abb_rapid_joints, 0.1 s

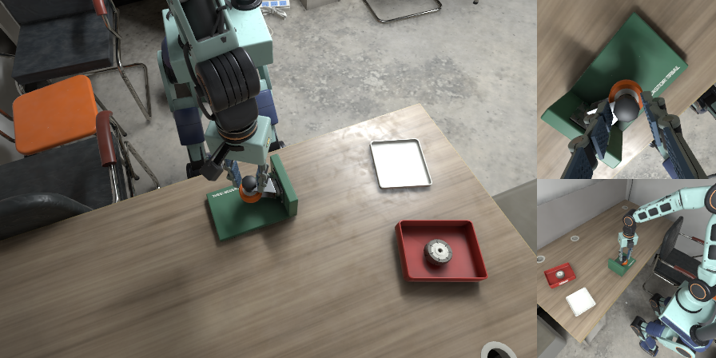R joints 20 23 26 110 -13 50 -139, 477 13 100, 0 0 -100, -47 -88 0, 40. Torso joints 234. Base. Camera 798 1 693, -47 8 -88, 25 97 -5
MoveAbsJ [20.1,22.8,26.5,110.0,-13.2,50.1,-138.8], vmax, fine, tool0;
g_MoveTo 40.2;
Set_torso [234.0];
Set_base [0.0,0.0,0.0];

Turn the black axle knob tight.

MoveAbsJ [25.2,23.9,32.8,110.1,-16.6,50.6,-164.3], vmax, fine, tool0;
Set_base [-0.1,-0.1,0.0];
